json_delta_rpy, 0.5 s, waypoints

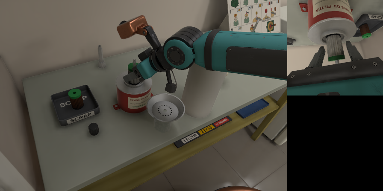R 487 466 133, 48 52 -71, -73 68 -1, 60. Camera -35 499 541, 71 -9 -70, -9 -100 5

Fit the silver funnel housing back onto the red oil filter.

{"arm": {"position": {"x": -33.0, "y": -32.2, "z": 51.6}, "rotation": {"roll": -3.6, "pitch": -2.4, "yaw": 4.7}}}
